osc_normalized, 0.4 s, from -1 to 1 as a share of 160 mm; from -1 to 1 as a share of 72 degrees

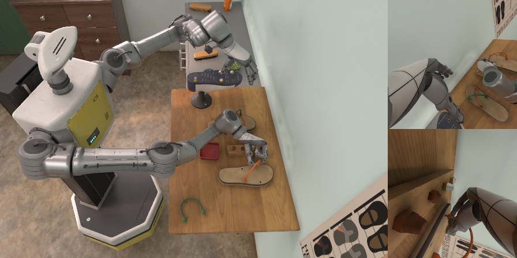R 769 131 40, 42 -75 -52, 86 50 -3, 0, tips 18 39 121, 19 61 123, 7 49 68, -11 47 60. L 590 343 296, 0 0 -100, -100 0 0, 104, tips 9 10 133, 25 -112 135, 6 -113 135, -11 -113 131. Base. Camera 690 -472 1063, -19 55 -81, 95 32 0

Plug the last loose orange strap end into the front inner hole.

[-0.001, -0.002, -0.048, 0.020, -0.007, 0.000, 1.00, 0.000, 0.000, 0.000, 0.000, 0.000, 0.000, 0.000, 0.000, 0.000, 0.000, 0.000, 0.000, -0.001, -0.002, 0.001, 0.000, 0.000, 0.000, -1.00, 0.000, 0.000, 0.000, 0.000, 0.000, 0.000, 0.000, 0.000, 0.000, 0.000, 0.000, 0.000, 0.000, 0.000, 0.000]
